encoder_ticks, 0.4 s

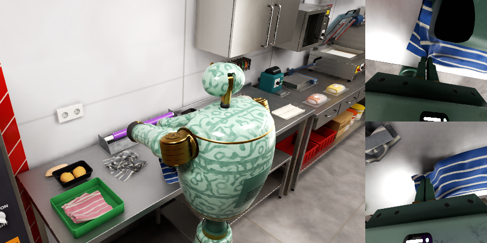R joints 64 15 -87 75 95 -95 -89, 457 -62 90, -1 0 -100, -2 -100 0, 1. L joints 78 -2 -114 87 93 -79 119, 353 -60 91, 10 0 -99, -1 -100 0, 5. Torso joints 569. Base. Camera -650 832 1105, 64 -59 -48, -67 -75 3
2776,2223,1054,2905,3129,966,1037,1,2933,2025,750,3040,3108,1150,3402,5,569,0,0,2048

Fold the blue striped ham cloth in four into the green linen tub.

2790,2243,1057,2932,3148,949,1052,0,2949,2015,760,3042,3127,1136,3401,6,569,0,0,2048
